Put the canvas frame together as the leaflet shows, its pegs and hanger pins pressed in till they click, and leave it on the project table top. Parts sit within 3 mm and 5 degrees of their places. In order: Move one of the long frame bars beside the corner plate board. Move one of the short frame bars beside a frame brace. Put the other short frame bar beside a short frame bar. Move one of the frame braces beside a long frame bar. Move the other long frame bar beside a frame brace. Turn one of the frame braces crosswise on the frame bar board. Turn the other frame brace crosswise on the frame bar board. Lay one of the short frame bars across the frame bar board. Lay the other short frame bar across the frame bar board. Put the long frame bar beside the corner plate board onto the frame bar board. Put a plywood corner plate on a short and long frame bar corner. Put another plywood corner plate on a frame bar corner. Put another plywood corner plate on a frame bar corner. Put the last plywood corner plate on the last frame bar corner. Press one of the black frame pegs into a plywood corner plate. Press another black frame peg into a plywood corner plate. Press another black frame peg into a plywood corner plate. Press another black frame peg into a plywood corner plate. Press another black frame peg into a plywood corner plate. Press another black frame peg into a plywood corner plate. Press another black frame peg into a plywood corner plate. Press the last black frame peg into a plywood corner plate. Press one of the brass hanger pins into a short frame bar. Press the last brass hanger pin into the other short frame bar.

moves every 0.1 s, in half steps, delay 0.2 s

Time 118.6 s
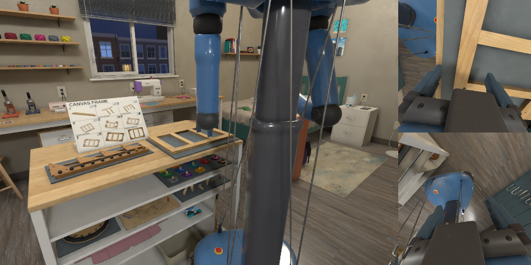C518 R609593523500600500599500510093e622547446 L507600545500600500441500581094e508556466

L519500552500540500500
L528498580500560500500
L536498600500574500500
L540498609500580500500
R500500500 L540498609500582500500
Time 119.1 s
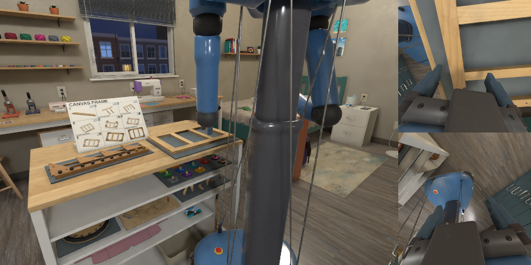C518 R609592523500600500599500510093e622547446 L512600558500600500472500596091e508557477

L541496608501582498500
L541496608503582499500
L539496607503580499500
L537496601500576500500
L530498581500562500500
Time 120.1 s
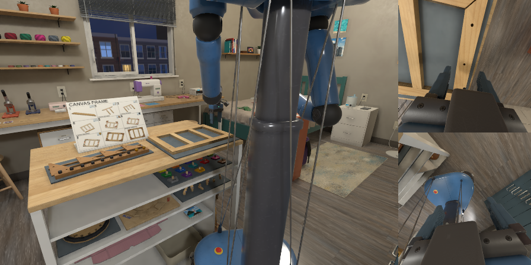C518 R609593524500600500599500510093e622547446 L530599604500600500580500560058e517540525

L498524499
L498546499
L500556500
L499556502
L498548499
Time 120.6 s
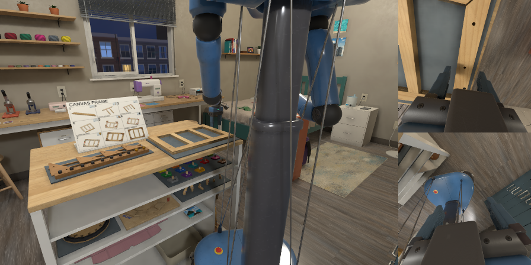C518 R609593523500600500599500510093e622547446 L530606604500600500580500560058e516540525

L500534500
L500518500
hold
hold
L500498500500500500460
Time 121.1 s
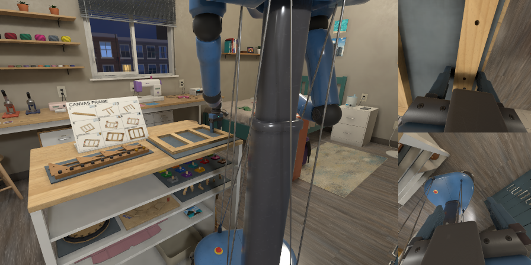C518 R609593523500600500599500510093e622547446 L530616604500600500580500560058e517539527

L500498500500500500460
L500500500500500500460
hold
L500500500500500500460
L500498500500500500490
L500498500500502500490
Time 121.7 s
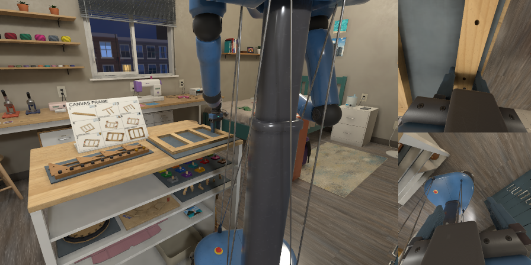C518 R609593523500600500599500510093e622547446 L529616604500600500580500560040e517539527

L498498499500502500490
L494498499500502500500
hold
L498498499500502500516
hold
hold
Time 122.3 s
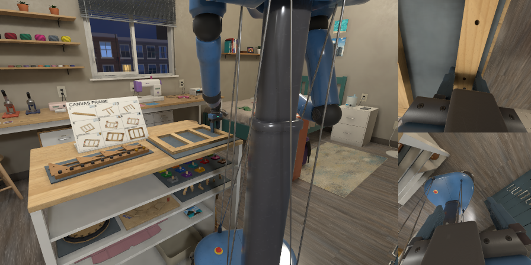C518 R609593524500600500599500510093e622547446 L529616604500600500581500559040e516539527

hold
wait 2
L500476500
L497450498500498500500
L487436490500496500500
L471438479500494500526
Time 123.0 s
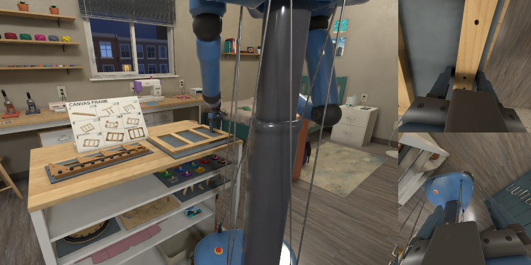C518 R609593524500600500599500510093e622547446 L529614604500600500581500559056e516539526

L439460461500488500500
L412484444498484499500
L397496433498480499500
L392498430499478502500
L392498430499478502500
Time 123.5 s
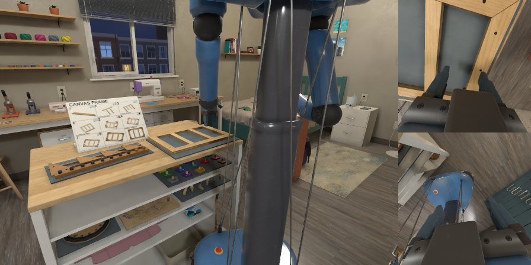C518 R609593523500600500599500510093e622547446 L516601596501600500576499566072e511546516

L392498430500478500500
L392500430500478500500
L392500430499480502500
L390498430499480502500
L390498430499478502500
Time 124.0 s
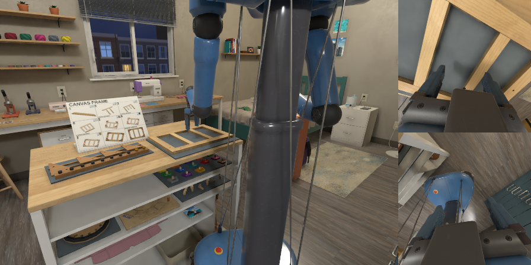C518 R609593523500600500599500510093e622547446 L486600577501600501560499580082e502553499

L390500430497478501500
L392498430499478502500
L392498430499478502500
L389498431499480502500
L389498431499480502500
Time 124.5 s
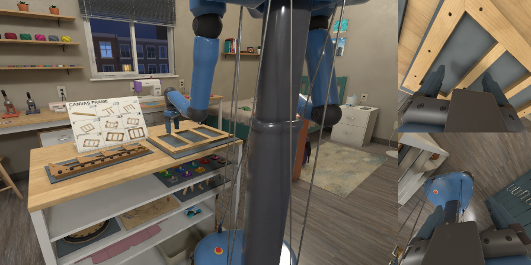C518 R609593523500600500599500510093e622547446 L456600558501600501543499590082e497554491

L390500430499478502500
L389498431499478502500
L389498431499478502500
L393498433499478502500
L400498437499480502500
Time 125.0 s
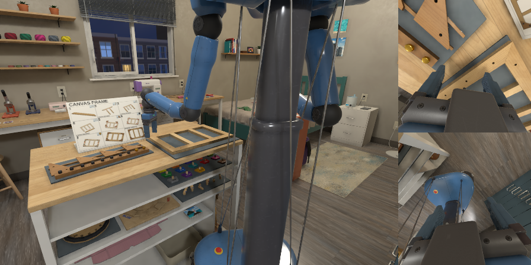C518 R609593523500600500599500510093e622547446 L427599539501600501524499597082e488553490

L423498453499486502500
L450498467500492500500
L475498484500496500500
L493498496499498502500
hold
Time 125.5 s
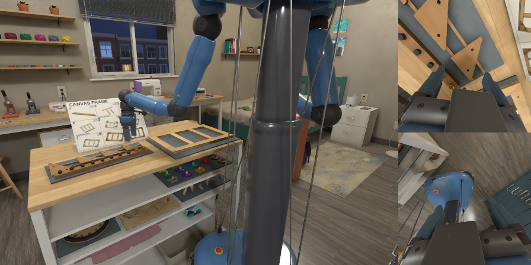C518 R608593523500600500599500510093e622547446 L404599525501600501508499600082e475549490

hold
L499518502
L496538503
L497552501
L499558502
